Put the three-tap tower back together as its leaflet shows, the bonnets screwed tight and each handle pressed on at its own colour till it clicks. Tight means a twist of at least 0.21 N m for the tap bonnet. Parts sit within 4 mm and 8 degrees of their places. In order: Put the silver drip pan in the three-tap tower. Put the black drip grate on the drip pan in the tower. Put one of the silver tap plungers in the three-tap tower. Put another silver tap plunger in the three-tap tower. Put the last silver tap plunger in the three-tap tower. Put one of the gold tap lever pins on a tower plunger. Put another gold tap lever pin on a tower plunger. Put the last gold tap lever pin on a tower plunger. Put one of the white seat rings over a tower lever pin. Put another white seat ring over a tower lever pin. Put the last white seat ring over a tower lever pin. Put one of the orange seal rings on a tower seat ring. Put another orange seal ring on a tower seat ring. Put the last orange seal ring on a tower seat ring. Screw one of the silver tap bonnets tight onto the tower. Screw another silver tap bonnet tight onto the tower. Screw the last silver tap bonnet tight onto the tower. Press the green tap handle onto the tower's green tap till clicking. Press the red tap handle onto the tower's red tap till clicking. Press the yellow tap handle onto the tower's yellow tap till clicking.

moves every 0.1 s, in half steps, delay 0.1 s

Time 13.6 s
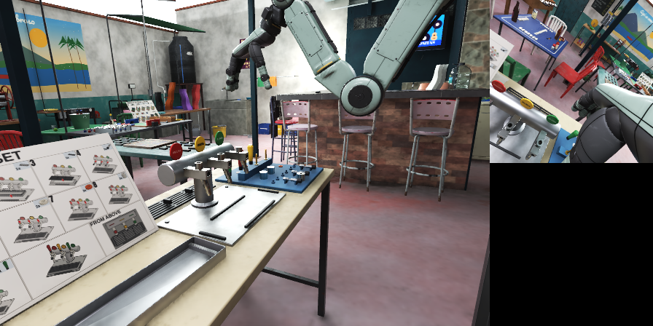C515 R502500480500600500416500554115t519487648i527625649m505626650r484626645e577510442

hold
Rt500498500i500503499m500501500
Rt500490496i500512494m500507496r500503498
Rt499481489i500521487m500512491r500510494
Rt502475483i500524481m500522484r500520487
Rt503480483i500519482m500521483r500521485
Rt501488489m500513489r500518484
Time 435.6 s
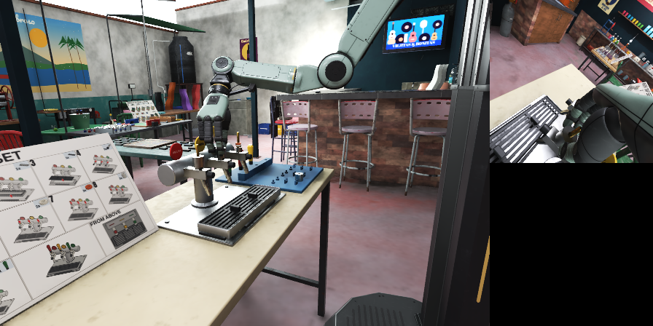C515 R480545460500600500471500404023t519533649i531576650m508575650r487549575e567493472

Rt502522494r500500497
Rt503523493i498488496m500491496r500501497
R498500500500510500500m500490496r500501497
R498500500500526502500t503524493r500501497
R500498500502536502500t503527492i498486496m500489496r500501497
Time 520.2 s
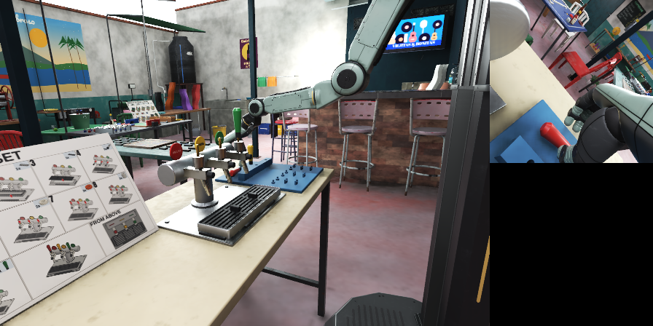C515 R486578543506598517406500533035t520529649i531583650m508583650r487548580e583498483

R500510500500502500500
R500510500
R502510500
R502510502500500502500
R500512502
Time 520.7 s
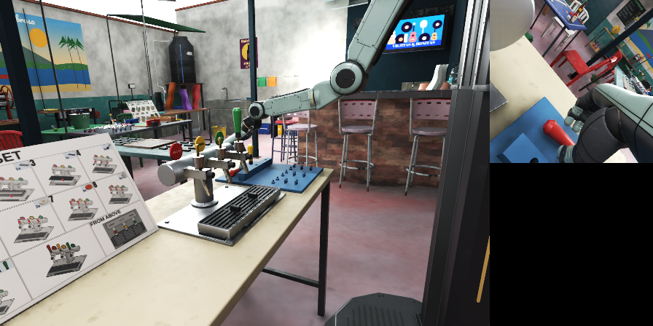C515 R486581543506598516406501534035t520529649i531583650m508583650r487548580e582498483

R500512500
R500510500
R500510500
R500510502
R500508502
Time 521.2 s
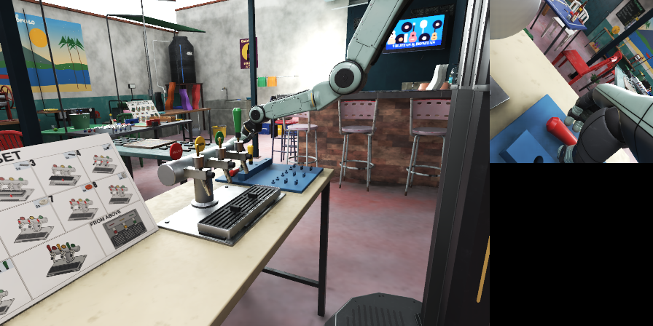C515 R487584543506598516406500534035t520529649i531583650m508583650r487548580e581497484

hold
hold
hold
hold
R498502498
hold
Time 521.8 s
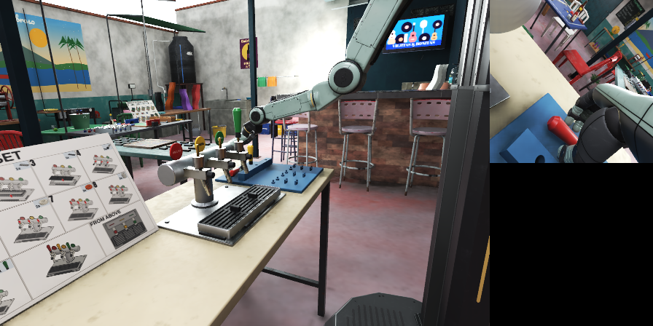C515 R487585543506598516406500534035t520529649i531583650m508583650r487548580e581497485

hold
hold
R502500500
R502502502500500498500
hold
hold
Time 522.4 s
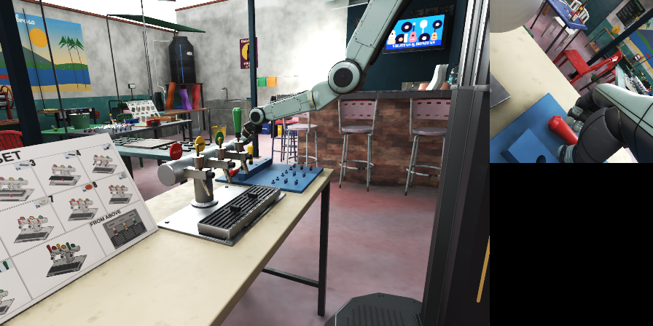C515 R487586543506598516406500534035t520529649i531583650m508583650r487548580e580497485

hold
R500502498
R500502498498498502500
R500502498
R502502500500500500500
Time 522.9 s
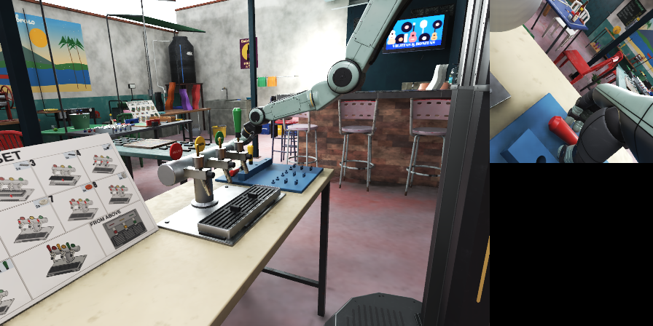C515 R486586543505599516406500534035t520529649i530583650m508583650r487548580e580497485

hold
hold
R500500500
Ri500499500
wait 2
Rt500505500i500496500m500497500
Rt500506500i500494500m500495500
Rt500506500i500494500m500495500
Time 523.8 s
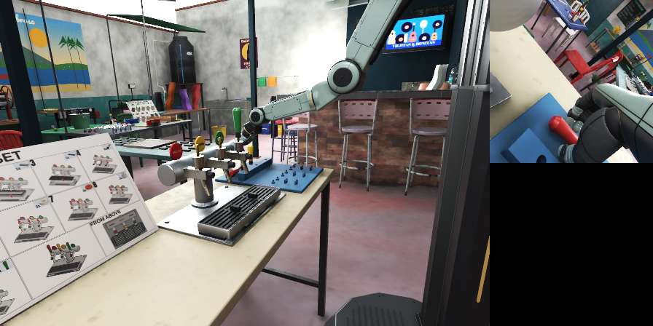C515 R487586543506599516406500534030t520532649i530581650m508581650r487548580e580497485

Rt500505500i500494500m500495500
Rt500504500i500494500m500495500
Rt500500499i500499500m500495500
Ri500500499m500498500
Rt501513497i499493498m500496498r500500498
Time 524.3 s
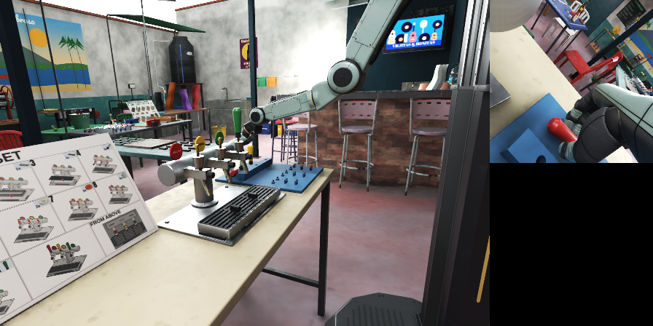C515 R486586543506599516406500534021t520534649i531576651m508574650r487548580e580497485

Rt502524493i499487496m499492496r500500496
Rt503530490i498484495m499488494
Rr500500496
Rr500500497
Rr500500497
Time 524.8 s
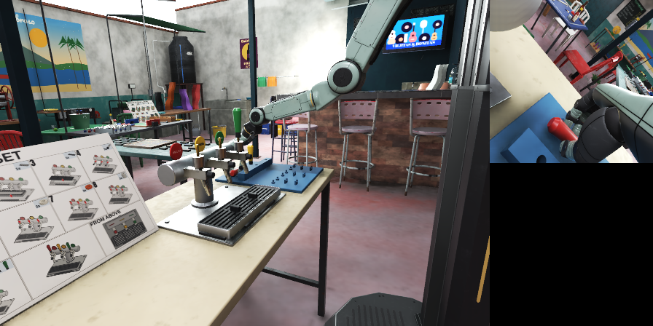C515 R487586543506599516406500534018t519537648i531575650m508574649r487549575e580497485

Rr500501497
hold
R500498500r500501497
R500494498
R500488498r500501497
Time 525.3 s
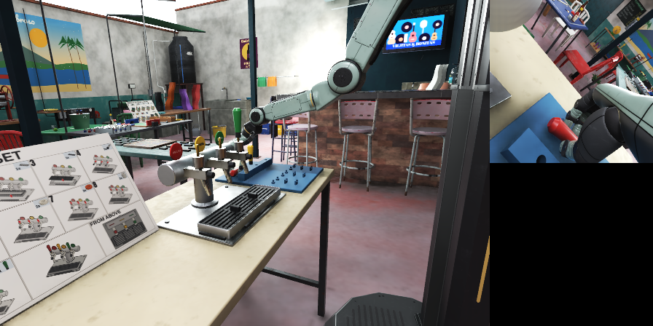C515 R487586543506599516406500534018t519537648i531575650m508574649r487550570e580497485

R500482498
R498476500
R498474500r500501499
R500474498
R500476498
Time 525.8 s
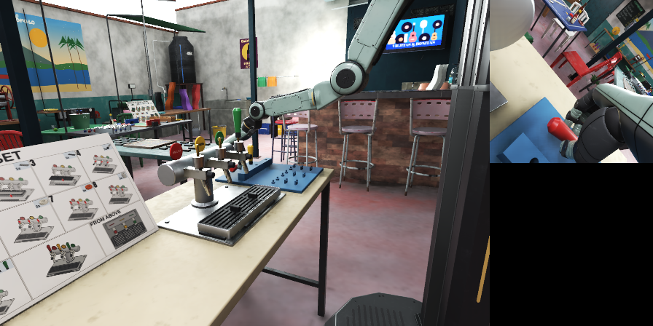C515 R486580543506599516406500534018t519537648i531575650m508574649r487551568e582498484

R500484498
R500492500
R500498500
hold
hold
R499472492496500500500
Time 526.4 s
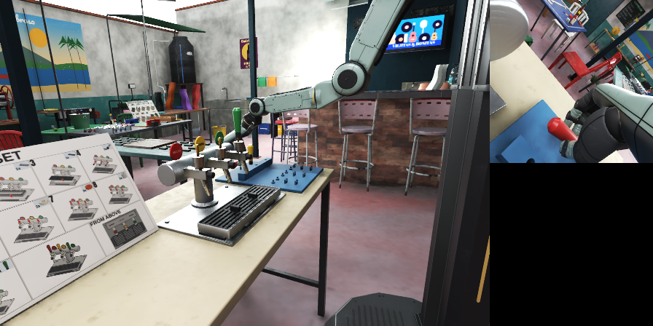C515 R486577543506599516406500534018t519537648i531575650m508574649r487551567e583498483

R498444484490498503500
R500420476488496503500
R501408472484496504500
R501398470482496504500
R499396468482496504500
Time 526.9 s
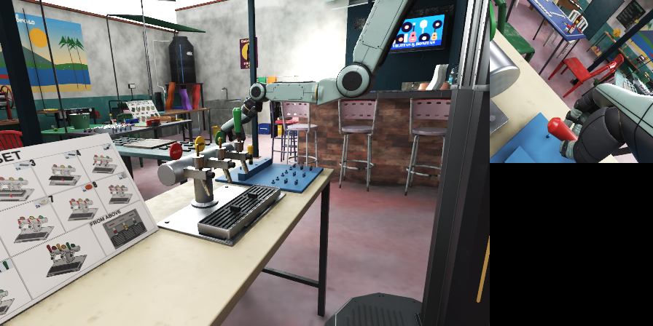C515 R486561537503600508405500532018t519537648i531575650m508574649r487551567e587500481

R496402462480498504500
R495410454476498504500
R492420440473500507500
R489430429469500509500
R486440419465502510500
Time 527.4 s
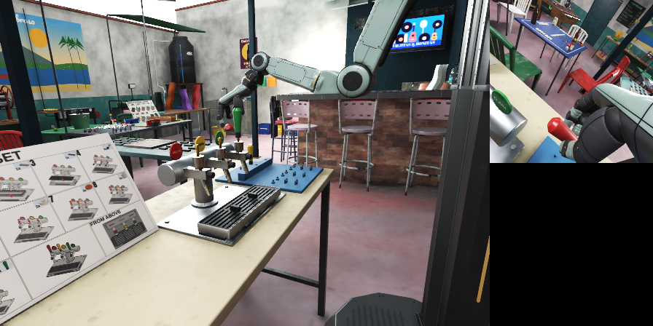C515 R485536525497599489405501530018t519537648i531575650m508574649r487551567e587500481

R483444413463502510500
R483446411461502512500
R485448411463502512500
R485448411463502512500
R483448411463504512500
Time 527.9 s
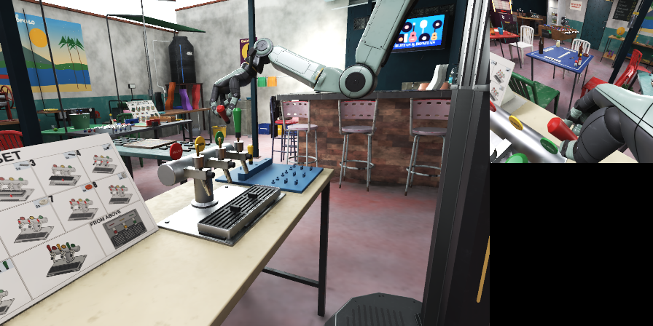C515 R481521503487591461405501532018t519537648i531575650m508574649r487551567e588501478

R483448411463504512500
R485450411461502512500
R485456411461502512500
R483466413463502512500
R481488411463502512500
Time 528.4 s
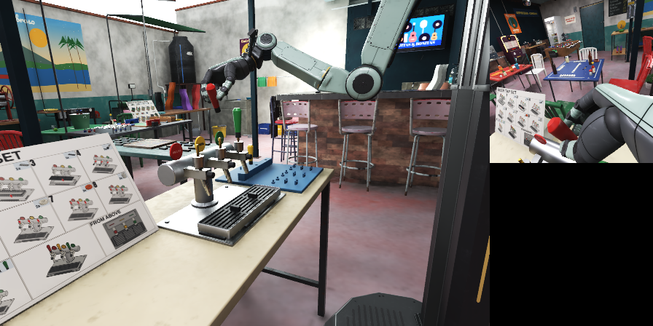C515 R476505475476568431406502534018t519537648i531575650m508574649r487551567e591502473

R481510411463502512500
R481534413463502514500
R481548413463500514500
R482554421467500511500
R486550435473502511500
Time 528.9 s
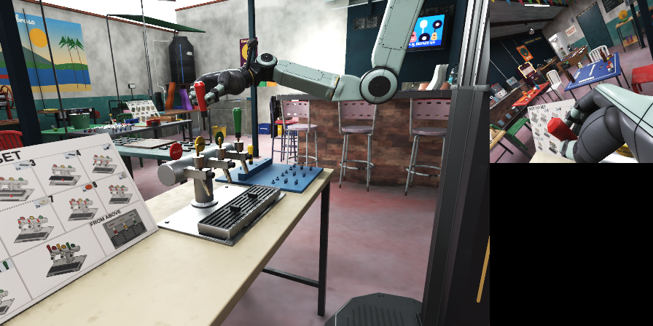C515 R470508449470538413406503533018t519537648i531575650m508574649r487551567e598504467

R490542457481502508500
R493530475488502503500
R497516490
hold
Rt505528490i497484494
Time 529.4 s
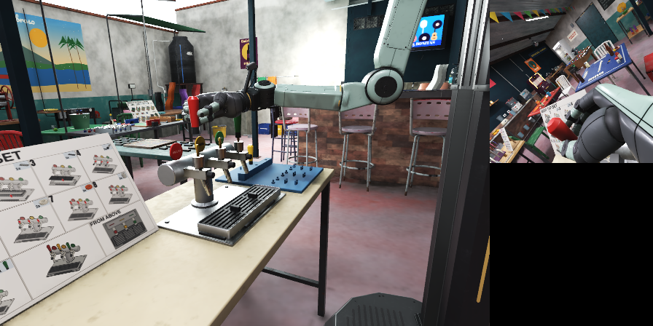C515 R467517438468522408406504533018t519537648i531575650m508574649r487551567e599505465

hold
R500502500
R500508498
R502516498
R502520500
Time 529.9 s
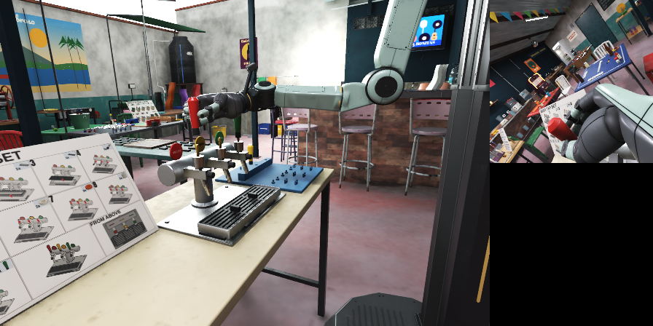C515 R467517438468522408406504534018t520537649i530574650m508573649r487551567e599505465

R500520500
R500516500
R500512500
R500506500
R500502500
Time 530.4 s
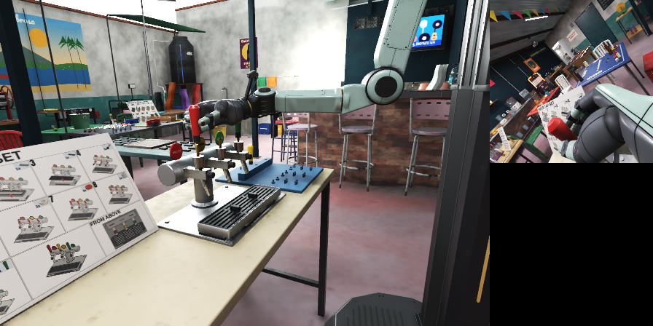C515 R468522438468522408406504534018t520537649i530574650m508573649r487551567e599505465

hold
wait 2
R500502502502500502500
R502506502
R502510500
R500512500
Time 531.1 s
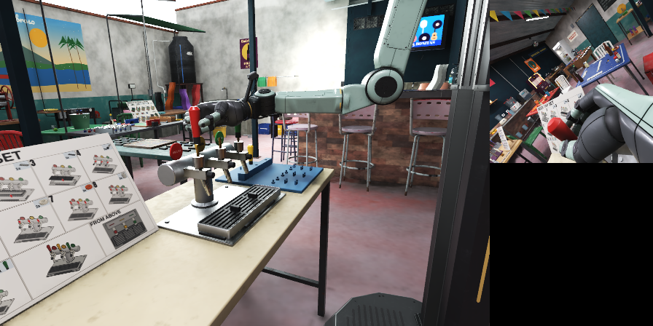C515 R468523438468523408406503534018t520537649i530574650m508573649r487551567e599505465

R500510500
R500510500
R500512500
R500512500
R500510500
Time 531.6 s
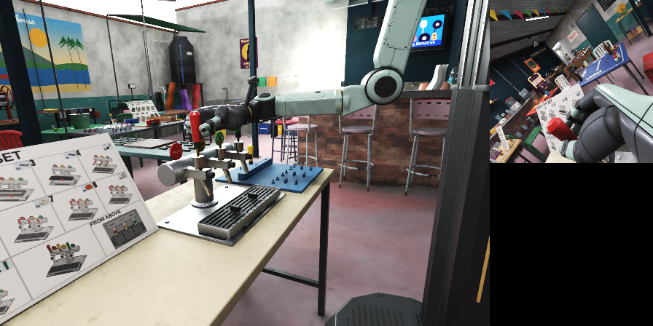C515 R468526438468523408406503534018t520537649i530574650m508573649r487551567e599505465

R500510500
R500510500
R502510500
Rt503528490i498484495
hold
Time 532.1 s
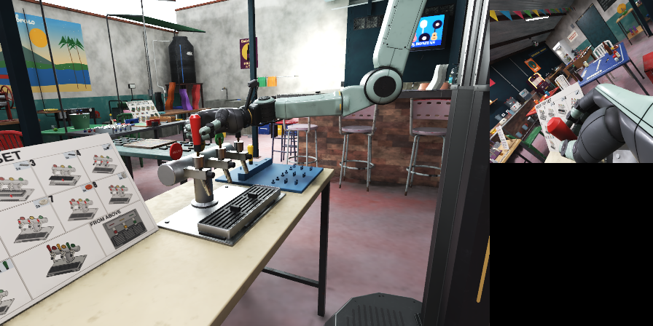C515 R468528438468523408406502534018t520537649i531575650m508573649r487551567e598504465

R500500500
hold
R500502500500500500500
hold
hold
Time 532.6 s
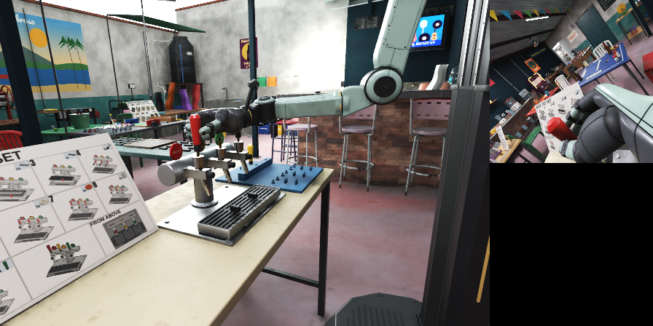C515 R468528438468523408406502534018t520537649i531574650m508573649r487551567e598505465

hold
R500498500
R500494500
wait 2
Rt502522493i498488496m500492497
Rt501507498i499496499m500497499
Rt500499500i500501500m500501500
hold
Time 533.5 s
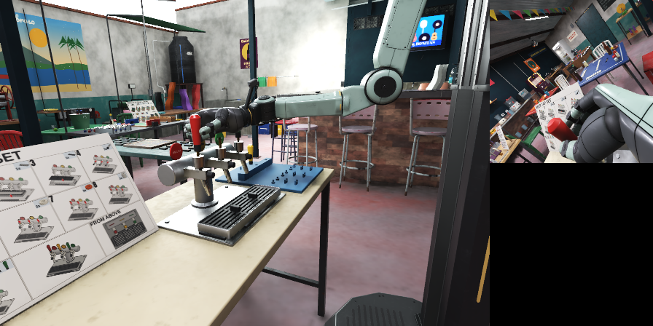C515 R468528438468523408406503534018t519537649i531575650m508574649r487551567e598505465

Rt501500500i500501500m500501500
R502500500t501500500i500501500m500501500
Rt501498500i500503500m500503500
Rt501494500i500507500m500507500r500499503
Rt501493499i500508499m500508500r500499506
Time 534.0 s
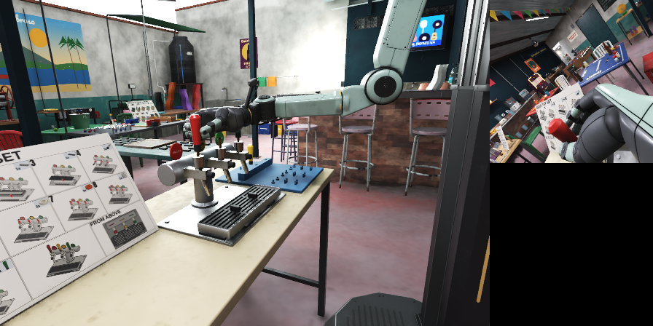C515 R468527438468523408406502534023t519534649i531577651m508576649r487551567e598505465

Rt500495499i500505499r500499506
Rt500498500r500499507
Rr500499506
Rr500499505
hold
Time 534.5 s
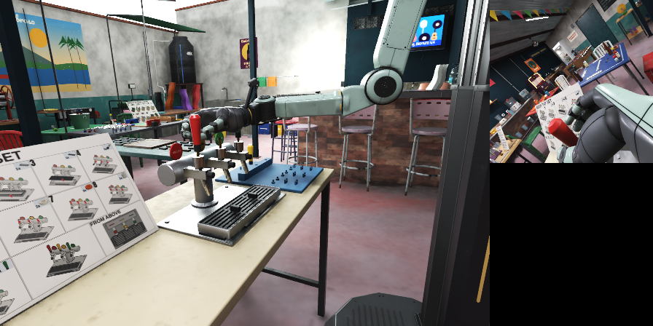C515 R468527438468523408406502534038t519527648i531585650m508584649r487550576e598505465

hold
R500486500500504500500t500502500i500498500m500499500
R502470500500506500500t500506499i500499500m500498500r500500499
R502456500500510500500t500501500i500500501m500499500r500499500
R502450500500512500500t500503500i500499500m500499500
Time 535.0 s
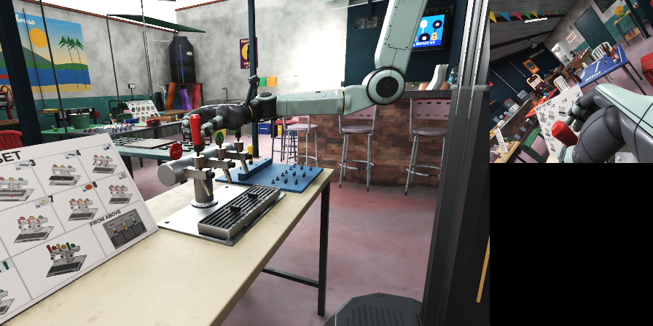C515 R468524438466523409407502536035t520530648i531583649m508583649r487549579e600505464

R502448502500512500500t500498500i500499500m500501500r500500501
R503450508502510500500
R502462524508508497500t500498500
R502474544514506495500
R505488568519502490500
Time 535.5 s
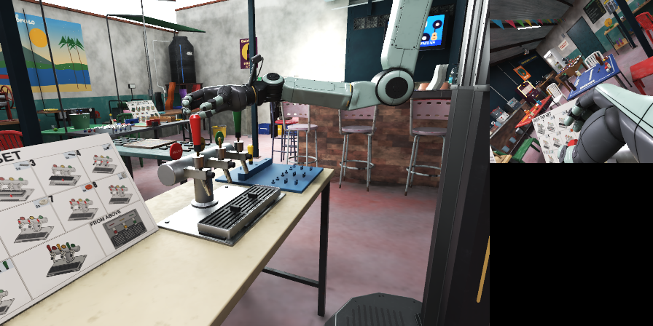C515 R468512441457526414411502546035t519529648i531583650m508583649r487548580e605506463

R505502588527498487500
R504510598529496487500
R504512600531496485500
R506514600531496485500
R508512600531496485500
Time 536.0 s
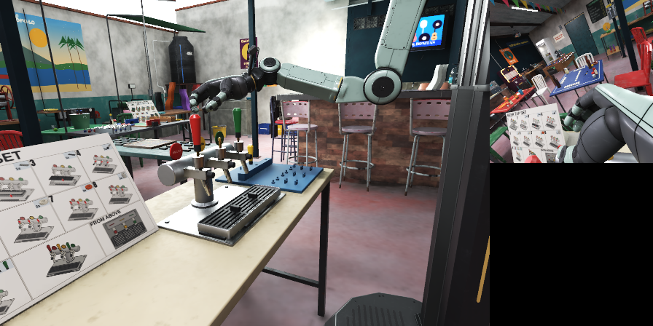C515 R469513464461550423411501545035t519529648i531583650m508584649r487549580e599505468

R516514599527496487500
R522516596523498488500
R530518596521498490500
R534516595519498492500
R536518595515498492500
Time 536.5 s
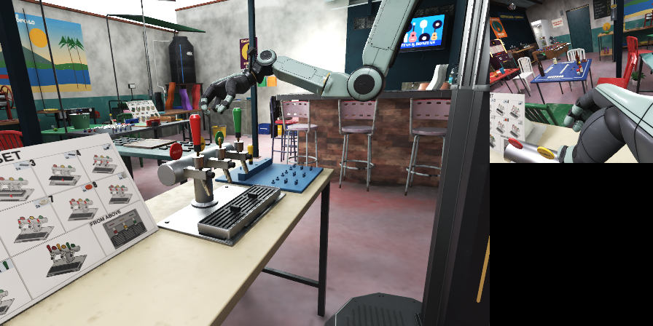C515 R475518492470571436410501543035t519529648i531583650m508584649r487549580e592502476

R537518593515498492500
R535520593517498492500
R533524591517498492500
R531528591519498492500
R529534590523498490500
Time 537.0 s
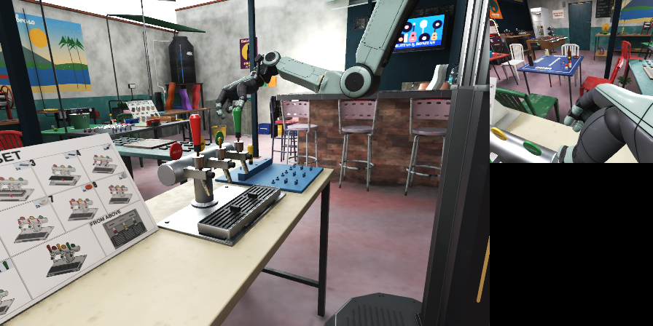C515 R484523516475580446409501542035t519529648i531583650m508584649r487549580e590500485

R527536588525498489500
R525540588525498489500
R525542588525498489500
R525542588525498489500
R525540588525498489500
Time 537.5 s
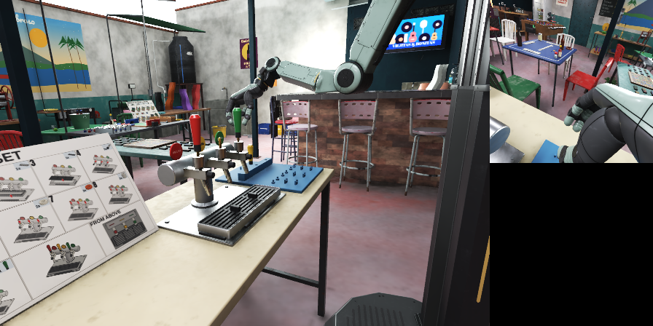C515 R493535544485593465408500539035t519529648i531583650m508584649r487549580e588497493

R525542586525498489500
R525542586525498491500
R525542586525498491500
R524542580525498491500
R519544572521498492500
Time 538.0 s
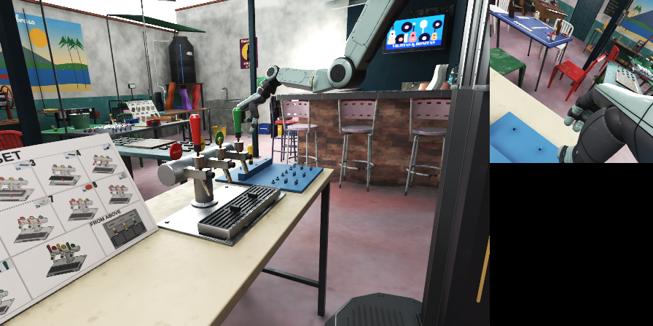C515 R500547569495599486407500537035t519529648i531583650m508584649r487549580e585492502

R515546555518498494500
R510542537514500497500
R506538516
R500530504
R500518500502500500500
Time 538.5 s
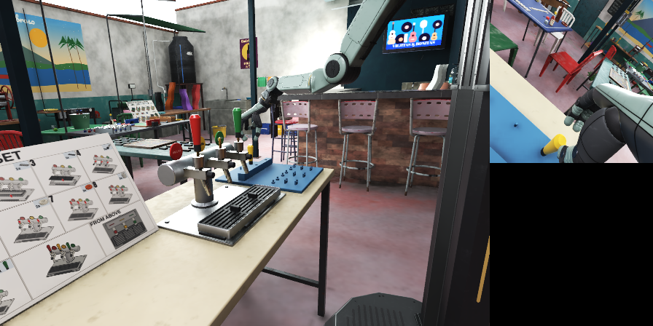C515 R504559583500600499407500536035t519529648i531583650m508584649r487549580e584489508

hold
hold
hold
R498510498
R498520498
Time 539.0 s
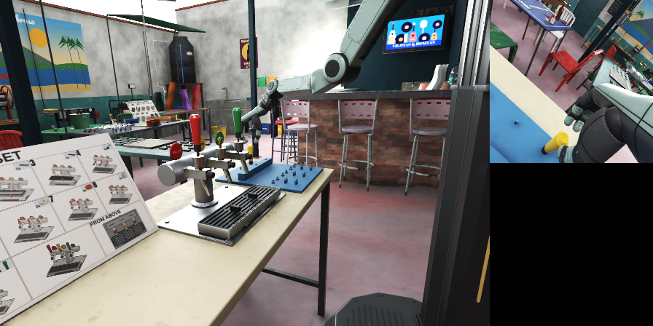C515 R504562583500600500407500536035t519529648i531583650m508584649r487549580e583489508

R498528498
R498532498
R500532498
R500528500500500500500
R500524500
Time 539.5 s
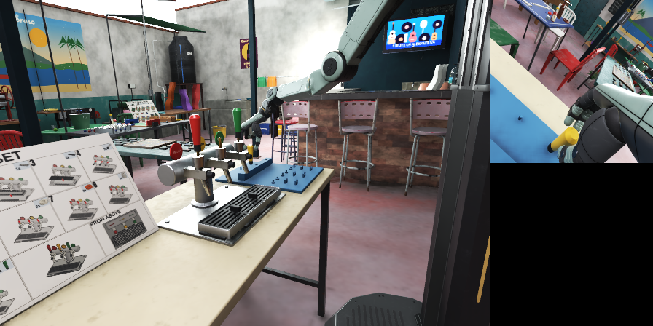C515 R504570583500600500407500536035t519529648i531583650m508584649r487549580e582487510

R500520500
R500510500
R500502500
hold
hold
Rt500501500i500499500m500499500
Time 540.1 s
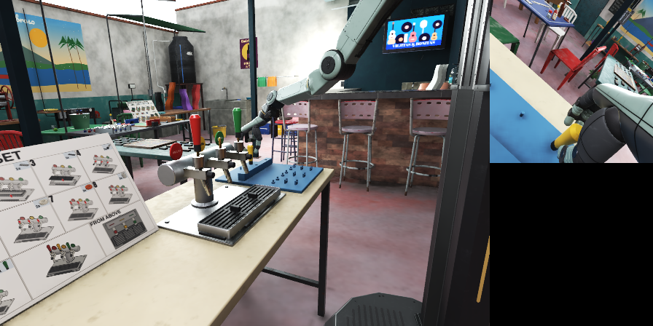C515 R504573583500600500407500536035t519529648i531583650m508584649r487549580e581486511

Rt500504500i500496500m500496500
Ri500496500
Rt500504500i500495500m500496500
Rt500503500i500495500m500496500
Rt500503500i500495500m500496500
Rt500503500i500495500m500496500
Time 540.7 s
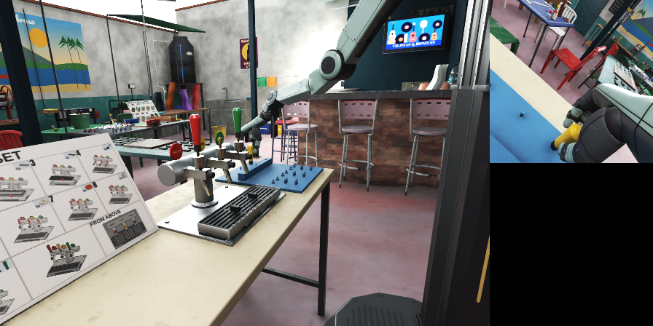C515 R504573583500600500407500536026t520534648i531578650m508579650r487549580e581486511

Rt500503500i500495500m500496500
Rt500498500i500495500m500501500
Rt500504499i500498499m500498499r500500499
Rt501514497i499496498m500495498r500500497
Rt502518495i499495497m500493497r500500496
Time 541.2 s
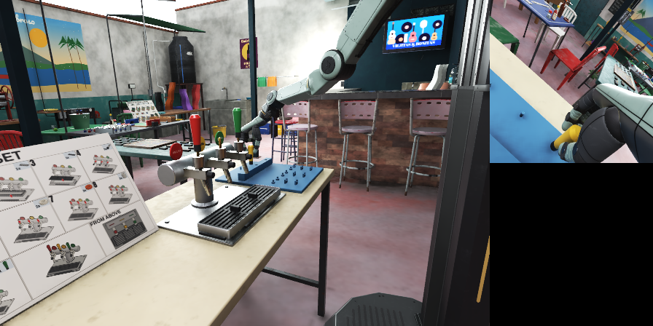C515 R504573583500600500407500536020t520534649i531571650m508576650r487549580e581486511

Rt501515496r500500496
Rt501515496i498492498m500492497r500500497
Rt501514496r500500497
Rr500500497
Rr500501497
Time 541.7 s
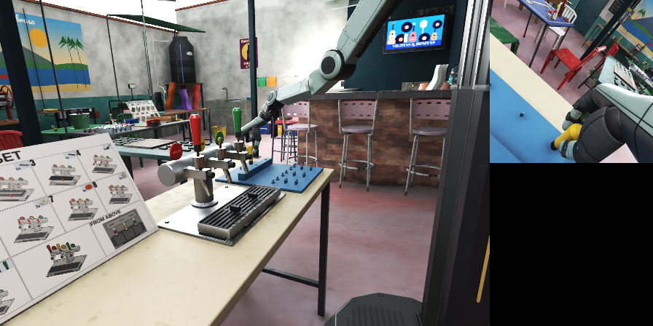C515 R504573583500600500407500536017t520537648i531572650m508575649r487549574e581486511

R500498500r500501497
R500488500
R498476496r500501497
R497464486
R495456470
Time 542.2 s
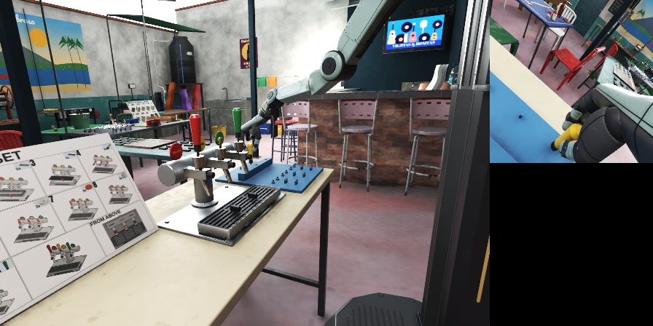C515 R503571583500600500407500536017t520537648i530572650m508575649r487550570e581487510

R491452453t502516495i499492497m499491497r499501499
R488450437t502519494i499490496m499489496
R484450423t502521493i498489496
R482448415
R481448411i498490497
